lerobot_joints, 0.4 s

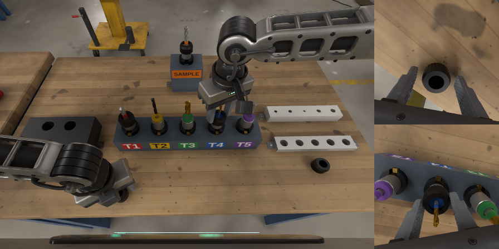R joints 87 30 -102 108 -96 78 52, 393 -84 127, 0 0 -100, -43 90 0, 42. L joints 61 54 -110 137 -135 76 -59, 218 177 20, 0 0 -100, 49 -87 0, 59. Torso joints 479. Base. Head 0 57. Camera 110 0 518, 54 0 -84, 0 -100 0
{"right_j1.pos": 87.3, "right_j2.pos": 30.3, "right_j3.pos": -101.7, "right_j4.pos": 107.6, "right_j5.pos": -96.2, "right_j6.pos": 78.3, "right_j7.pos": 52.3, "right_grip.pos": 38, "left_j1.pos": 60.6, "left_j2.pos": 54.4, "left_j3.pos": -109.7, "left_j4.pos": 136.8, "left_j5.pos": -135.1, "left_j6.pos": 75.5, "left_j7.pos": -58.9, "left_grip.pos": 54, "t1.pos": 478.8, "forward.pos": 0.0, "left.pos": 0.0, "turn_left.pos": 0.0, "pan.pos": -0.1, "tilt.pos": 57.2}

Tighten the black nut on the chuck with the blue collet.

{"right_j1.pos": 87.4, "right_j2.pos": 30.3, "right_j3.pos": -101.8, "right_j4.pos": 107.5, "right_j5.pos": -96.1, "right_j6.pos": 78.2, "right_j7.pos": 58.3, "right_grip.pos": 1, "left_j1.pos": 60.7, "left_j2.pos": 54.4, "left_j3.pos": -109.7, "left_j4.pos": 136.8, "left_j5.pos": -135.1, "left_j6.pos": 75.5, "left_j7.pos": -58.9, "left_grip.pos": 54, "t1.pos": 478.7, "forward.pos": -0.2, "left.pos": 0.1, "turn_left.pos": 0.0, "pan.pos": 0.0, "tilt.pos": 57.1}
